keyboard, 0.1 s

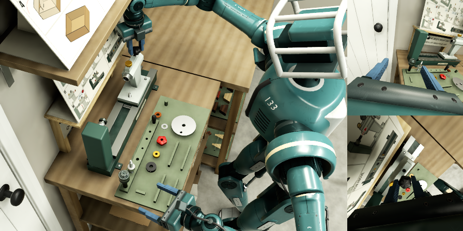R -94 1029 1048, 1 100 -1, 85 0 53, 32. L -21 1127 520, -81 26 52, 54 1 84, 86. Base. Camera 1324, 3 80 59, 100 -4 0

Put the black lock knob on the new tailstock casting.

R> a1 f1 w2 x32
